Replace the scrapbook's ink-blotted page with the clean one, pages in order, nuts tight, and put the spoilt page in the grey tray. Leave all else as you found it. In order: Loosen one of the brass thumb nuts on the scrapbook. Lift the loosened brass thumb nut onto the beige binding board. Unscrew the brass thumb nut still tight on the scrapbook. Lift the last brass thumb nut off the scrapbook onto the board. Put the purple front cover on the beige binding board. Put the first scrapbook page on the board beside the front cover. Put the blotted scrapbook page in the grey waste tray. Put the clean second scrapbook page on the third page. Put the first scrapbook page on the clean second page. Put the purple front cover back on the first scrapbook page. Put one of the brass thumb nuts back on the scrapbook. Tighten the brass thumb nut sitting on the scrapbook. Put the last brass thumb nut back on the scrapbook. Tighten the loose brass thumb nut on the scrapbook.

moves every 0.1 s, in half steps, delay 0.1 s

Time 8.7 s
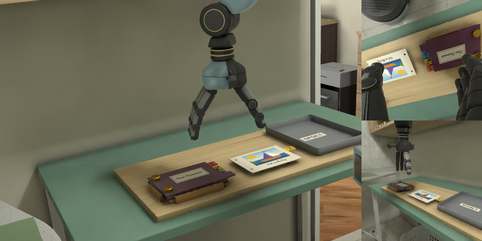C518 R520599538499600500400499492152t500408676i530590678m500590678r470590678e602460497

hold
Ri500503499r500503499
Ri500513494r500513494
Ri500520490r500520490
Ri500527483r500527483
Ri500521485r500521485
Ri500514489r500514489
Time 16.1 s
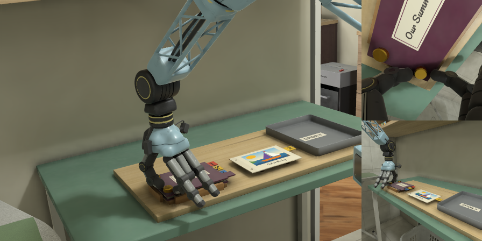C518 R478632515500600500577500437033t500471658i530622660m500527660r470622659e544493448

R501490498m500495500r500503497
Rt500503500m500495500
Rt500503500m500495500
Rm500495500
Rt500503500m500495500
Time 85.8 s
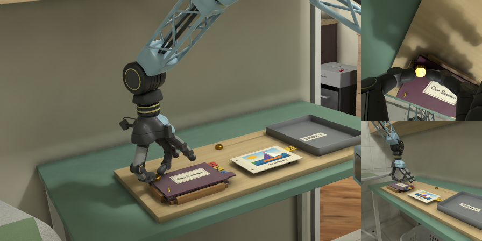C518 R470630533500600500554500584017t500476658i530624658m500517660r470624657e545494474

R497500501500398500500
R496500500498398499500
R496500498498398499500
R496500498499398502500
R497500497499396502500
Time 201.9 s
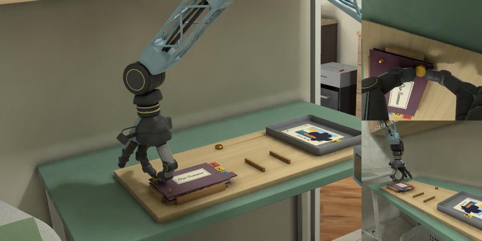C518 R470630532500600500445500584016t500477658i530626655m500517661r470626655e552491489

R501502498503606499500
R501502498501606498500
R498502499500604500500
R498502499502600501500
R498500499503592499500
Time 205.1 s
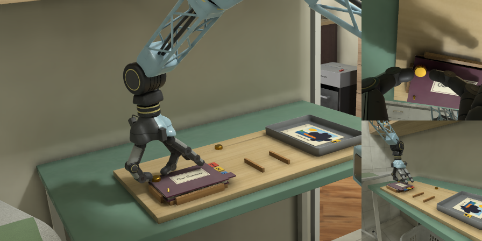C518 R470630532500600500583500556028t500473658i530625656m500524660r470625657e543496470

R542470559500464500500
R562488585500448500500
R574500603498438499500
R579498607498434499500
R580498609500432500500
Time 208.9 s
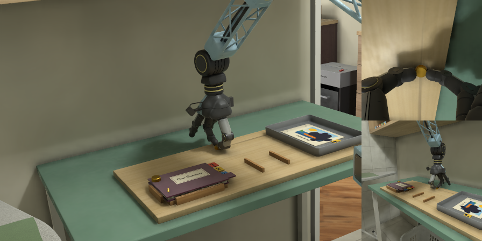C518 R517637597500600500458500591017t500478659i530625656m500518661r470625657e570496524

Ri500493506m500494496r500493506
Rt500506497i500492506m500491496r500492506
Ri500492506r500492506
Ri500492506m500490496r500492506
Rt500507497i500492505m500489495r500492505
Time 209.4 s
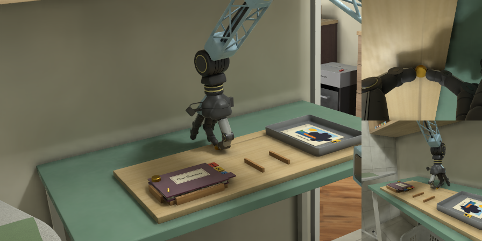C518 R517637597500600500458500591017t500478658i530616663m500517660r470616664e570496524

Ri500505496r500506495
Ri500507495r500507495
hold
Ri500505496r500506495
Ri500505496r500506495
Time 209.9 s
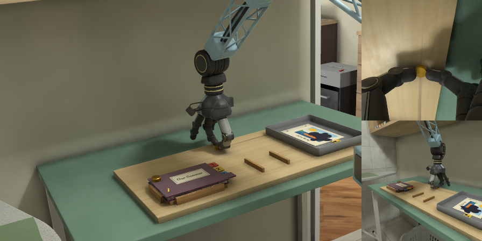C518 R517637597500600500458500591016t500478658i530617662m500517660r470617663e570496524

Rr500506495
hold
hold
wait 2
R500472500
R498446495500496500500
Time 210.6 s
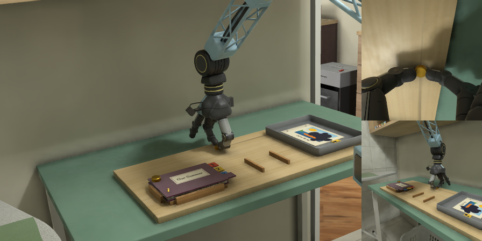C518 R517637597500600500458500591016t500478658i530622659m500517660r470624657e570496524

R491436481500476500500
R485450463500452500500
R474470443500422500500
R467484428500400500500
R463494417498386499500
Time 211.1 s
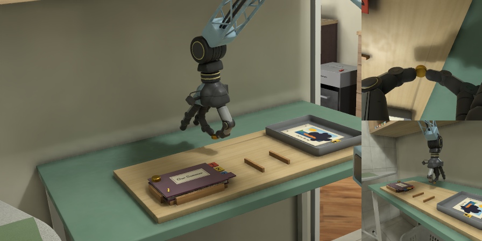C518 R514625591500600500432500573016t500478658i530622659m500517660r470624657e575488519

R459496416498384499500
R462496415498386499500e511484494
R462496415497386501500e509486493
R462498415497386501500e510490498
R461496417499386502500e512496503
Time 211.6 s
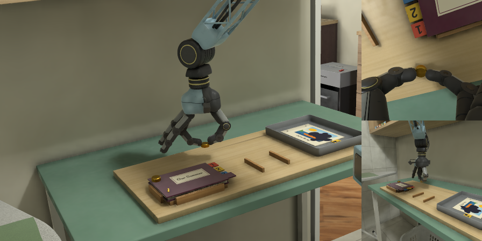C518 R504624569500600500402500482016t500478658i530622659m500517660r470624657e578483517

R461496417500386500500e509498504
R461496417498386499500e506502507
R462498415498386499500
R463498417498386499500
R461496417499386502500
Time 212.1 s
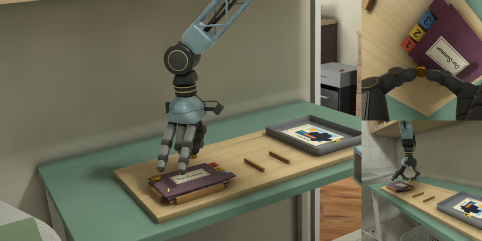C518 R494624548500600500463500407016t500478658i530622659m500517660r470624657e580483518

R461496417497386501500
R462496415497386501500
R462496415498386499500
R461496417500388500500
R464496420499394502500
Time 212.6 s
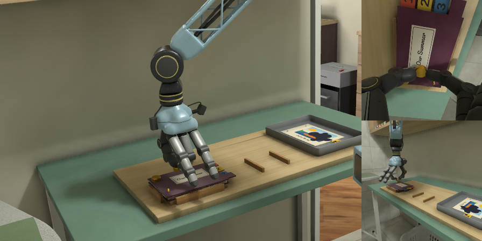C518 R484623527500600500559500419016t500478659i530622659m500517660r470624657e579487522

R471498436497412501500
R479498452498436499500
R489500476500466500500
R496498490
R503498499499500502500
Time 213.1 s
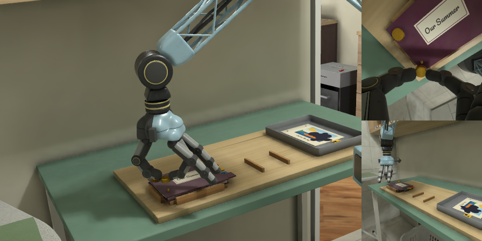C518 R478622512500600500597500475016t500478659i530622659m500517660r470624657e575492524

hold
hold
R504512506500500500500
R506526511
R508530512
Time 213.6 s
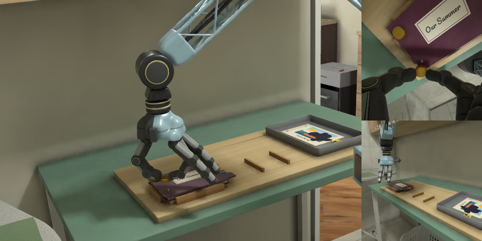C518 R478623512500600500597500475016t500478659i530622659m500517660r470624657e575492525

R504522506
R501510503
R500504500
Re496496494
hold
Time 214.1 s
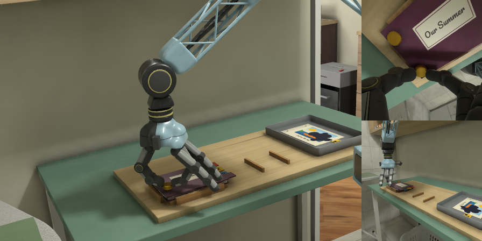C518 R479628514500600500597500475016t500478659i530622659m500517660r470624657e574494526

hold
hold
R502502501500538500500
R500502500500576500500
R501504498500598500500
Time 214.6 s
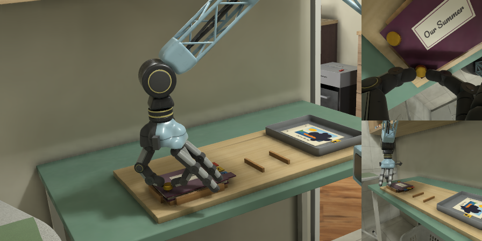C518 R479628514500600500595500467016t500478659i530622659m500517660r470624657e574493525

R501504498500600500500
R501504498500602500500
R501504498501602498500
R500504500501602498500
R500502500502604501500
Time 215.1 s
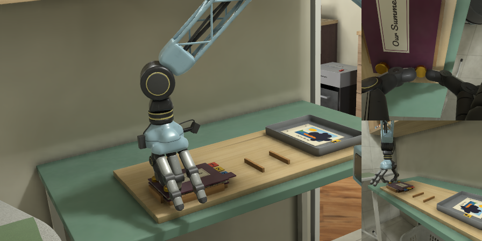C518 R479629514500600500535500406016t500478659i530622659m500517660r470624657e569488514

R500500500502606501500
R501500498500606500500
R500500500500606500500e481488447
R500500500500606500500
R500500500502606501500
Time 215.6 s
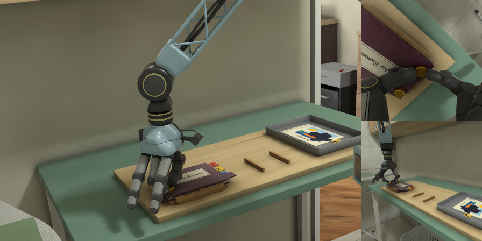C518 R478630514500600500446500416016t500478658i530622659m500517661r470624657e565484502

R500500500500606500500
R500500500501606498500
R500500500501606498500
R500500500502608501500
R500500500502608501500
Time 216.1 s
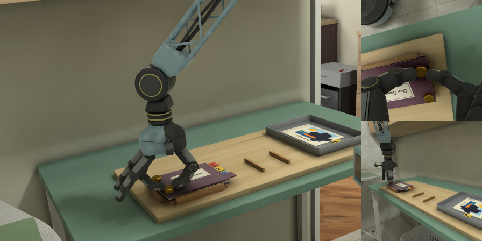C518 R478630514500600500400500494016t500478659i530622659m500517660r470624657e560483490

R500500500502606501500
R499500502500606500500
R499500502500606500500e479504448
R499500502500606500500
R500500500503606499500
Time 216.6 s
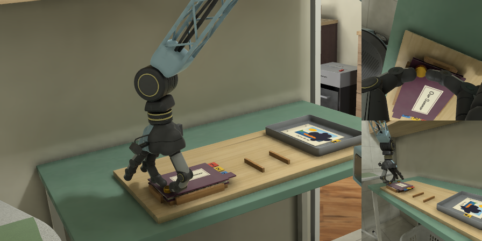C518 R478630514500600499437500578016t500478659i530622659m500517660r470624657e556483478

R502500501503606499500
R502500501503606499500
R502500501500606500500
R502500501500608500500
R502500501502608501500
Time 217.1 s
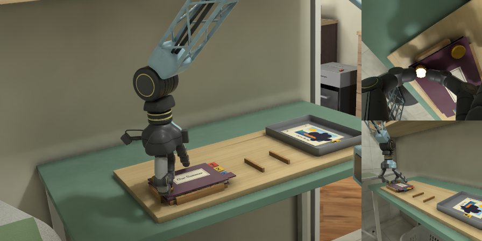C518 R478630514500600500525500597016t500478659i530622659m500517661r470624657e552485466

R503500499503604499500
R503500499501602498500
R502500501500602500500
R502500501502602501500e480522448
R502500501503602499500
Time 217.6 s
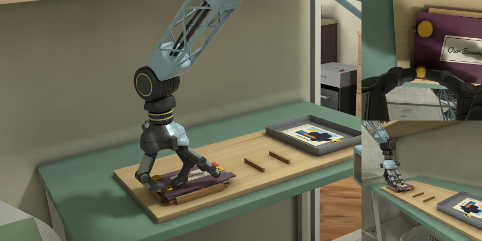C518 R478630514500600500592500538016t500478659i530622659m500517661r470624657e547489455

R500500500501602498500
R500498500500600500500
R502498501500570500500
hold
R502500501500506500500
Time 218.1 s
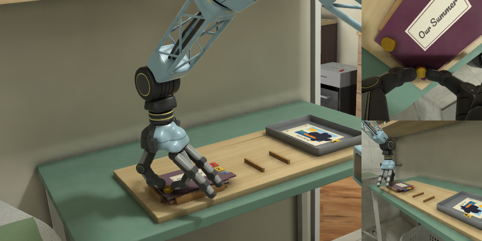C518 R479630514500600500591500458015t500479658i530622659m500517661r470624657e543494444

hold
hold
R500498500t500504498i500501499m500494497r500501499
R500498500500494500500t500501500i500501500m500499500r500501500
R500498500500460500500t500499500i500499500m500501500
R500498500500422500500i500499501r500499501
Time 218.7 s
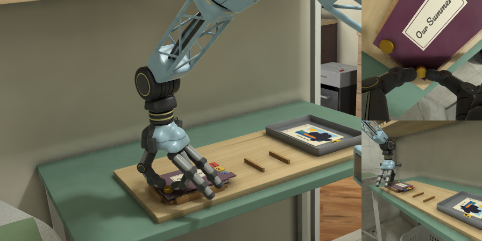C518 R479630514500600500590500456016t500479658i530623658m500517661r470625656e543494444

R500498500500400500500t500498500m500501500r500499500e516478539
R501498498500398500500t500498500m500502500r500502498
R501498498498398499500t500496500m500505500
R502498501498398499500t500493499i500501499m500508499
R502500501500398500500t500495499r500503497
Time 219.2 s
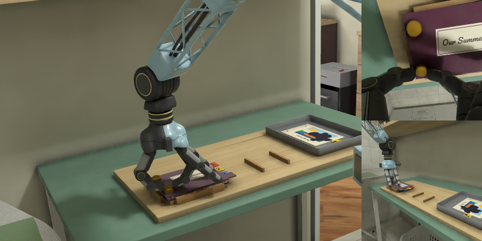C518 R479630514500600500594500533021t500476658i530623659m500520661r470623659e547489453

R501500498499396502500i500502498
R501500498497394501500e516486544
R499498502498394499500
R501500498500394500500
R501498498500394500500
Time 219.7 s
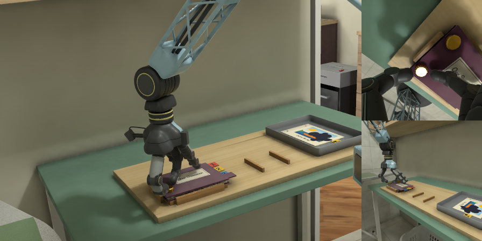C518 R479630514500600500530500595032t500471657i530624657m500526660r470622659e552485465

R502498501498394499500
R500498500498394499500
R502500501497394501500
R503500499497394501500
R502500501500392500500
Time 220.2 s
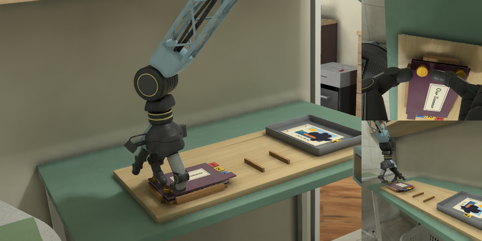C518 R479629514500600500441500581032t500471657i530625657m500526660r470622659e556482477

R500500500500392500500
R500498500500394500500
R500498500498394499500e515502543
R501500498498394499500
R500500500498394499500
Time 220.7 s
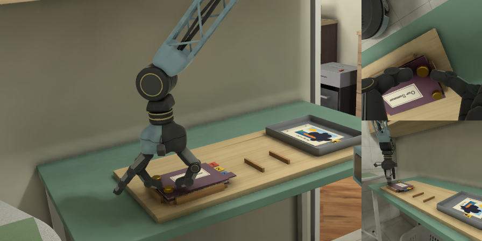C518 R479629514500600501400500499032t500471657i530625657m500526660r470622659e561482489

R502500501498394499500
R500500500497394501500
R501500498499394502500
R502498501500394500500
R500498500500394500500e515512541
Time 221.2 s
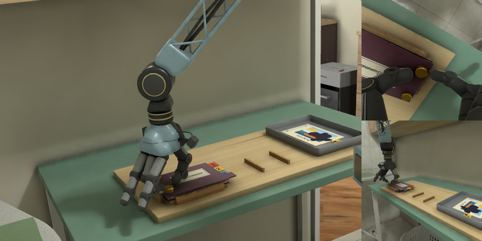C518 R479630514500600500442500419032t500471657i530625657m500526660r470622659e565484501

R500500500498394499500
R500500500498396499500
R500498500500398500500
R500500500499398502500
R501502498498398499500
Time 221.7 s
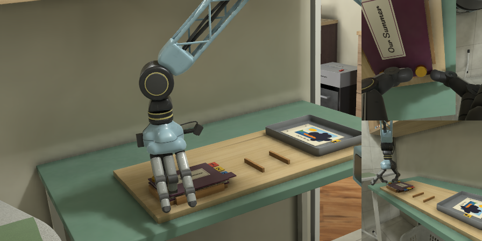C518 R479629514500600500530500405032t500471657i530625657m500526660r470622659e569488512

R500500500498398499500
R500498500500398500500
R500500500499402502500
R502500501500434500500
R500500500500472500500
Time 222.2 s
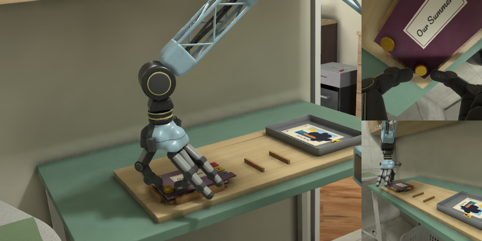C518 R479629514500600500593500464032t500471657i530625657m500526660r470622659e573494524

hold
hold
hold
R502502501t500505500m500497500r500502498
R504502502t500507500m500495500
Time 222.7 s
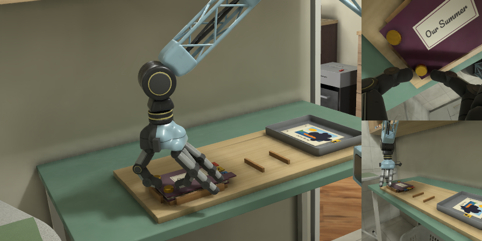C518 R479629514500600500597500476032t500471657i530625657m500526660r470622659e573495526

R504502502
Rm500495500r500503497
Rt500497500m500495500
Rt500497500m500495500
Rm500495500
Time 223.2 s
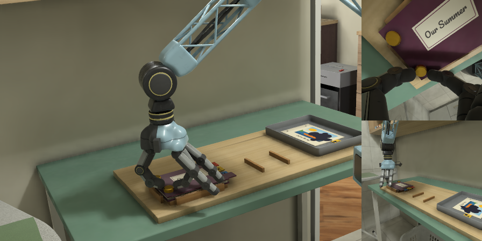C518 R479629514500600500597500475020t500476658i530625657m500520660r470621660e574495526

R500500500m500495500
Rt500501500m500499500
Rt500504499i500498502m500497498r500503497
Rt500507497i500495504m500492495r500499500
R500500500t500510496i500493506m500487492r500496503
Ri500492506m500486492r500494505
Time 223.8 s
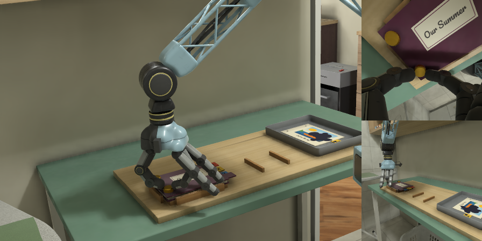C518 R479630514500600500597500475017t500476658i530623658m500516660r470619662e574495526

Ri500504497r500504497
Rr500504497
hold
Ri500504496r500503497
Rr500503497
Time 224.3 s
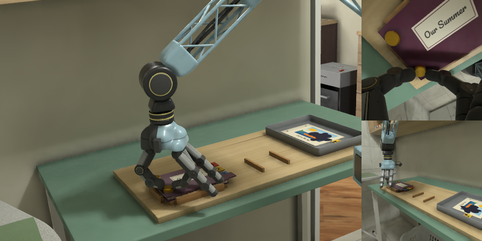C518 R479630514500600500597500475017t500476658i530624658m500516660r470617664e574495526

hold
hold
hold
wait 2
R500500500500540500500e491486479
R500500500500580500500
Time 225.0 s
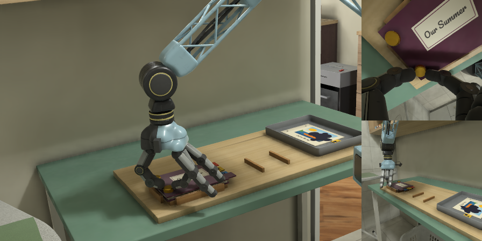C518 R479630514500600500597500474017t500476658i530626655m500516660r470615665e574495526

R500500500500602500500
R502500501500602500500
R502500501500602500500
R501502503501602498500
R501500503501602498500
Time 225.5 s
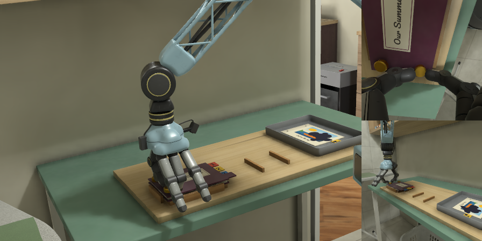C518 R479630514499600500542500409017t500476658i530626655m500516660r470615665e570489516

R503500503500604500500
R503500503500606500500
R503500503500606500500e483484447
R501500503501606498500
R503500503503606499500
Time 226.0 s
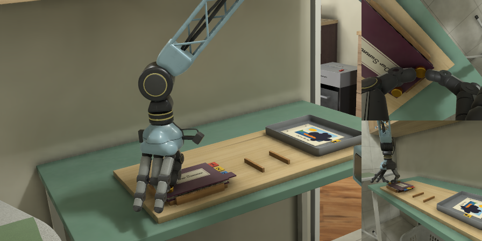C518 R479630513500600499453499412016t500478658i530626655m500516660r470615665e566485504

R503500503502606501500
R505500504502606501500
R505500504500606500500
R505500504501606498500r500504497
R505500504501608498500
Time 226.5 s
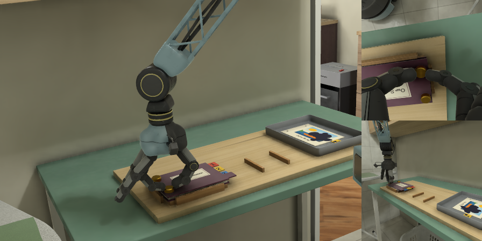C518 R478630513499600500401499485016t500478658i530626655m500517660r470615665e562482492

R507500503501608498500
R507500503500606500500r500503497
R507500503500606500500r500503497
R506500502501606498500e479504446
R506500500501606498500
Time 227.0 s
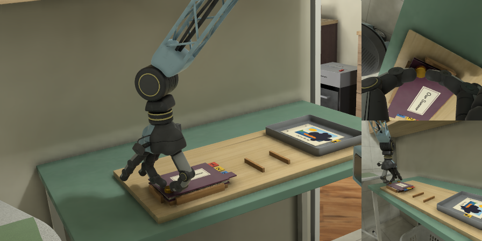C518 R478630514499600499430500571015t500478658i530626655m500517660r470617664e558482481

R506502500503606499500
R506502500501606498500
R505500498501606498500
R505500498501606498500
R505500498501606498500
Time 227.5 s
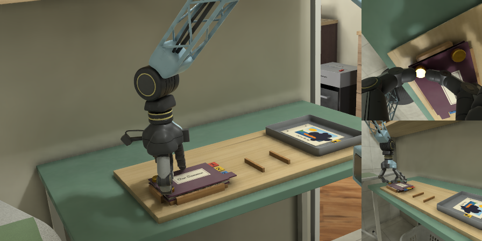C518 R478630514500600500516500599015t500478658i530626655m500517660r470617664e553484469

R503500497500606500500
R503500497500606500500
R502500496501604498500e478520443
R500500496501602498500
R500500496503602499500
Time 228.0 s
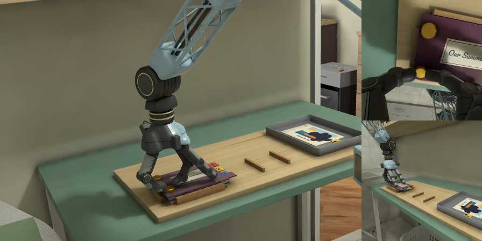C518 R479630514500600500588500547015t500478658i530626655m500516660r470617664e548488457

R501500498500602500500
R499500497500580500500
R499500497500542500500
hold
R498500499
